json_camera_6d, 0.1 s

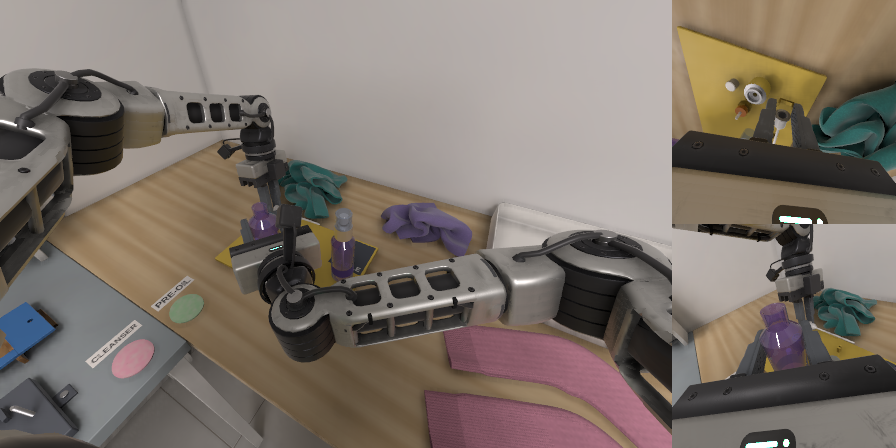R -121 -2 431, -42 -50 76, 90 -28 32, 43. L -150 -42 622, 8 85 52, 44 -50 75, 21. Base. Head 15 42. Camera 1290, 0 -74 -67
{"right": {"position": [-0.121, -0.002, 0.431], "rotation": [-0.053, -0.820, -0.570, 0.905, -0.281, 0.320], "gripper": 0.043}, "left": {"position": [-0.150, -0.042, 0.622], "rotation": [-0.893, -0.175, 0.415, 0.444, -0.497, 0.745], "gripper": 0.021}, "base": [0.000, 0.000, 0.000], "head": [0.256, 0.734]}

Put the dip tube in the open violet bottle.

{"right": {"position": [-0.121, -0.002, 0.431], "rotation": [-0.053, -0.820, -0.570, 0.905, -0.281, 0.319], "gripper": 0.033}, "left": {"position": [-0.148, -0.059, 0.588], "rotation": [-0.962, 0.042, 0.270, 0.215, -0.496, 0.841], "gripper": 0.019}, "base": [0.000, 0.000, 0.000], "head": [0.255, 0.731]}
